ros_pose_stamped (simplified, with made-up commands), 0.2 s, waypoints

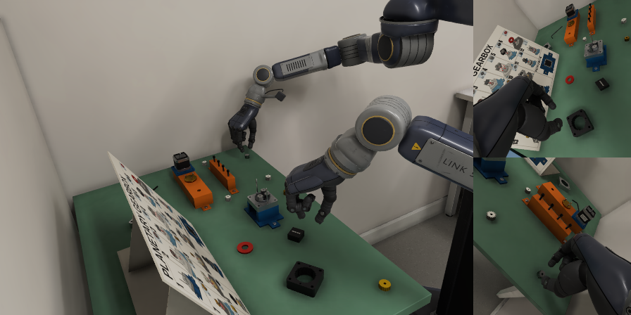R 371 -555 42, 0 1 -100, 97 25 0, 9, tips 15 30 125, 15 64 126, 6 43 74, -10 40 66, -21 39 59. L 509 -4 171, 0 0 -100, -57 82 0, 8, tips 15 -30 124, 15 -64 125, 6 -43 74, -10 -40 65, -22 -39 60. Base. Camera 846 462 607, -35 -81 -47, -90 44 -9
right_pose: {position: {x: 0.3709, y: -0.5550, z: 0.0425}, orientation: {x: -0.610, y: -0.792, z: -0.002, w: 0.002}}
right_gripper: {position: 0.0089}
right_thumb: {thumb_x: 0.0151, thumb_y: 0.0296, thumb_z: 0.1247}
right_index: {index_x: 0.0151, index_y: 0.0638, index_z: 0.1255}
right_middle: {middle_x: 0.0058, middle_y: 0.0432, middle_z: 0.0742}
right_ring: {ring_x: -0.0097, ring_y: 0.0400, ring_z: 0.0655}
right_little: {little_x: -0.0213, little_y: 0.0386, little_z: 0.0591}
left_pose: {position: {x: 0.5095, y: -0.0042, z: 0.1710}, orientation: {x: -0.299, y: 0.954, z: 0.000, w: 0.001}}
left_gripper: {position: 0.0084}
left_thumb: {thumb_x: 0.0150, thumb_y: -0.0302, thumb_z: 0.1240}
left_index: {index_x: 0.0151, index_y: -0.0639, index_z: 0.1253}
left_middle: {middle_x: 0.0061, middle_y: -0.0433, middle_z: 0.0738}
left_ring: {ring_x: -0.0102, ring_y: -0.0397, ring_z: 0.0655}
left_little: {little_x: -0.0216, little_y: -0.0390, little_z: 0.0595}
base: {forward: 0.0000, left: 0.0000, turn_left: 0.000}

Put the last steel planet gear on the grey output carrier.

right_pose: {position: {x: 0.3721, y: -0.5557, z: 0.0359}, orientation: {x: -0.610, y: -0.792, z: 0.002, w: -0.002}}
right_gripper: {position: 0.0130}
right_thumb: {thumb_x: 0.0151, thumb_y: 0.0266, thumb_z: 0.1247}
right_index: {index_x: 0.0152, index_y: 0.0668, index_z: 0.1255}
right_middle: {middle_x: 0.0057, middle_y: 0.0432, middle_z: 0.0743}
right_ring: {ring_x: -0.0097, ring_y: 0.0399, ring_z: 0.0653}
right_little: {little_x: -0.0211, little_y: 0.0386, little_z: 0.0591}
left_pose: {position: {x: 0.5094, y: -0.0044, z: 0.1711}, orientation: {x: -0.299, y: 0.954, z: 0.000, w: 0.001}}
left_gripper: {position: 0.0088}
left_thumb: {thumb_x: 0.0152, thumb_y: -0.0302, thumb_z: 0.1241}
left_index: {index_x: 0.0149, index_y: -0.0631, index_z: 0.1252}
left_middle: {middle_x: 0.0057, middle_y: -0.0436, middle_z: 0.0735}
left_little: {little_x: -0.0213, little_y: -0.0391, little_z: 0.0596}
